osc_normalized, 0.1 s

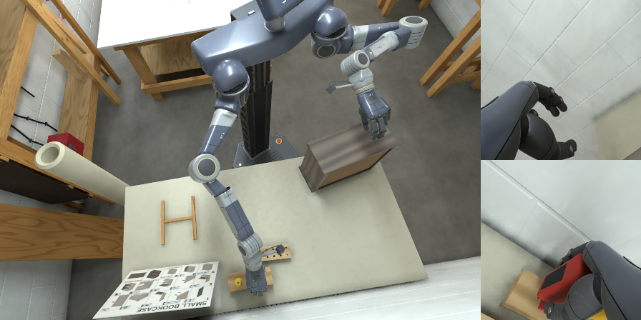R 654 -470 936, 0 1 -100, 91 -40 0, 45, tips 15 14 125, 21 75 126, 4 74 126, -12 75 122, -27 87 110. L 461 119 1240, 51 0 -86, -82 28 -49, 44, tips 15 -17 124, 24 -76 126, 6 -77 125, -10 -40 66, -22 -39 60. Base. Camera 625 -444 2031, -38 15 -91, 52 85 -8

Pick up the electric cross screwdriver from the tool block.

[0.000, -0.003, 0.000, 0.000, 0.000, 0.000, 0.22, 0.003, 0.079, -0.016, 0.000, -0.014, -0.006, 0.000, 0.000, 0.000, 0.000, -0.009, 0.000, 0.000, 0.000, 0.000, 0.000, 0.000, 0.000, 0.000, 0.000, 0.000, 0.07, 0.000, 0.000, 0.000, 0.000, 0.000, 0.000, 0.000, 0.000, 0.000, 0.000, 0.000, 0.000, 0.000, 0.000, 0.000, 0.000, 0.000, 0.000]
